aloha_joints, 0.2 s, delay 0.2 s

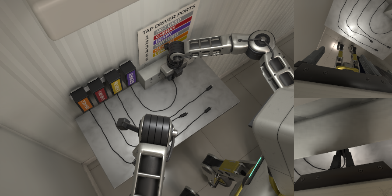R joints 98 33 -111 74 -79 76 -124, 542 -209 57, 0 0 -100, -30 -96 0, 14. L joints 138 38 -107 101 -51 98 -120, 374 152 325, 0 0 -100, 0 -100 0, 110. Torso joints 429. Base. Camera 314 254 967, 25 -31 -92, -78 -63 0
[2.413, 0.661, -1.860, 1.758, -0.888, 1.706, -2.094, 1.00, 1.713, 0.570, -1.945, 1.286, -1.371, 1.320, -2.172, 0.12, 0.429, 0.000, 0.000, 0.000]

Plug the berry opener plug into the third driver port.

[2.411, 0.659, -1.861, 1.754, -0.889, 1.706, -2.096, 1.00, 1.693, 0.536, -1.934, 1.189, -1.360, 1.332, -2.236, 0.00, 0.429, 0.000, 0.000, 0.000]
